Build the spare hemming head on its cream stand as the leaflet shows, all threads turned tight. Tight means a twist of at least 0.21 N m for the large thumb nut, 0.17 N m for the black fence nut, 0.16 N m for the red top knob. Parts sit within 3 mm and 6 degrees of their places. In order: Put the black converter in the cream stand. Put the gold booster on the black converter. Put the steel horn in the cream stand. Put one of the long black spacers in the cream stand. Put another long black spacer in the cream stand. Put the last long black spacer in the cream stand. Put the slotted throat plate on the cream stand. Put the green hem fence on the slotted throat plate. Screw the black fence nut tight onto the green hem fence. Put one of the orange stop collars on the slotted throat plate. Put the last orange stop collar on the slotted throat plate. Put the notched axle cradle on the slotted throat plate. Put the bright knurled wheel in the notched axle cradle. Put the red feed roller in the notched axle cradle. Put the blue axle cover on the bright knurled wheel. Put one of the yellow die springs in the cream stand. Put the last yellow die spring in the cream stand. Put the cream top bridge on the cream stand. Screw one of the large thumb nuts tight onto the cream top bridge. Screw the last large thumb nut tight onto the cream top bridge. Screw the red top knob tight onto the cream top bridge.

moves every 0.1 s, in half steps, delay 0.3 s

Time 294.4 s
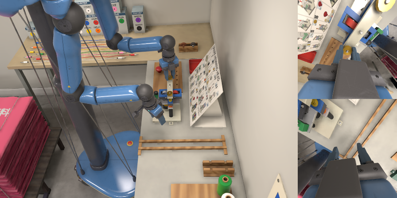C544 R488759480520597516563500422060e396698476 L506748546500600501403500477027e434700578

L500500498500554500500
L500500498500556500500
L500500498500556500500
L500500500500556500500
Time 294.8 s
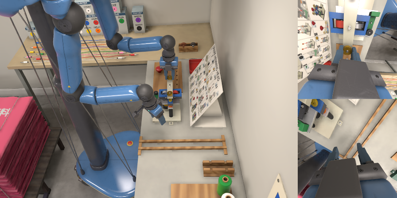C544 R488759480520597516563500422060e396698476 L506748546500600500402500521027e434700578

L500500500500544500500
L502500500500522500500
hold
hold
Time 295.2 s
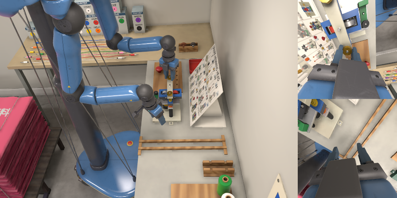C544 R488759480520597516563500422060e396698476 L506748546500600500417500556029e434700578

L502500500500502500533
hold
hold
hold
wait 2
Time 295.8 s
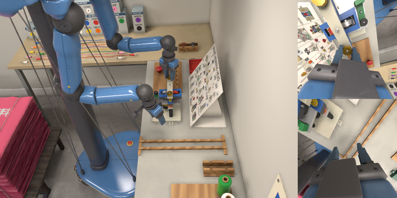C544 R487759480520597516563500422060e396698476 L506748546500600500421500561029e434700578

L498500500
hold
L498496500
L500476500500496500500
